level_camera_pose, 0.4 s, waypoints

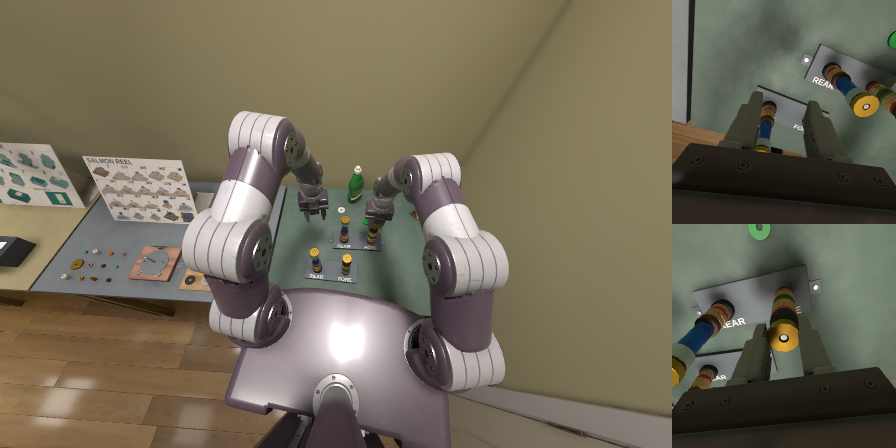R 154 757 453, 0 100 1, 100 0 -9, 32. L -74 685 446, 0 100 0, 99 0 11, 46. Base. Camera 914, 0 86 52, 100 0 0
R539689363500600501600500491032 L482671361500600500599500511046 B500500500

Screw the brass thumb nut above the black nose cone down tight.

R539689363500600500566501425028 L481671361500600500599500511047
